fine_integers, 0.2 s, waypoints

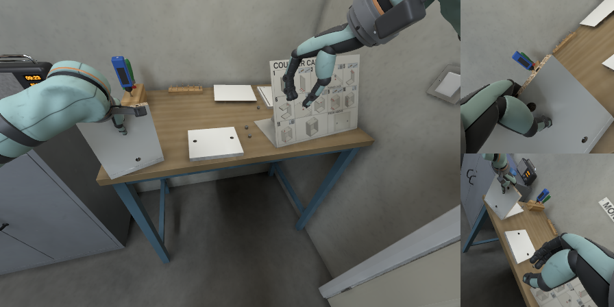R 439 -217 304, 0 0 -100, 91 42 0, 18, tips 12 24 105, 18 55 105, 4 55 106. L 627 148 155, 20 4 -98, -96 -16 -21, 9, tips 15 -26 104, 17 -49 105, 1 -47 105. Base. Head -14 32. Camera 180 -22 440, 70 -20 -68, -24 -97 5
43854,-21728,30419,16895,26452,16,1778,1247,2421,10452,1782,5458,10535,388,5461,10572,62690,14811,15515,-22725,19155,-1882,902,1513,-2631,10418,1742,-4893,10522,124,-4693,10489,0,0,0,-2448,5629

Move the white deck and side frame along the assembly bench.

43776,-21736,30453,16887,26437,27,1771,1284,2478,10470,1777,5459,10568,390,5472,10577,62666,14849,15984,-21953,19936,-2115,0,1675,-6331,8322,1631,-2500,9217,362,-3627,9892,-9,4,0,-2448,5629
